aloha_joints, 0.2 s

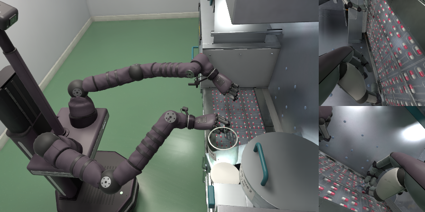R joints 30 90 101 83 11 -60 -124, 857 -65 1002, 73 -1 -68, 68 -5 73, 1, tips 16 34 139, 24 49 140, 7 50 140, -9 36 57, -22 35 52. L joints 19 77 90 51 -99 50 -59, 927 168 1011, 70 24 -67, -32 95 0, 15, tips 15 -20 121, 16 -65 123, 7 -35 80, -9 -32 71, -22 -32 63. Torso joints 446. Camera 707 -741 1822, -14 70 -70, 99 11 -9
[0.330, 1.346, 1.562, 0.885, -1.732, 0.875, -1.033, 0.13, 0.015, -0.020, 0.121, 0.016, -0.065, 0.123, 0.007, -0.035, 0.080, -0.009, -0.032, 0.071, -0.022, -0.032, 0.063, 0.515, 1.570, 1.763, 1.456, 0.191, -1.042, -2.160, 0.01, 0.016, 0.034, 0.139, 0.024, 0.049, 0.140, 0.007, 0.050, 0.140, -0.009, 0.036, 0.057, -0.022, 0.035, 0.052, 0.446]

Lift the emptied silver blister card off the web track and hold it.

[0.330, 1.346, 1.562, 0.885, -1.732, 0.875, -1.033, 0.13, 0.016, -0.019, 0.121, 0.016, -0.065, 0.122, 0.007, -0.035, 0.080, -0.009, -0.032, 0.070, -0.023, -0.032, 0.063, 0.518, 1.568, 1.763, 1.464, 0.194, -1.048, -2.160, 0.00, 0.018, 0.047, 0.135, 0.022, 0.042, 0.137, 0.006, 0.046, 0.138, -0.009, 0.036, 0.057, -0.022, 0.035, 0.053, 0.446]
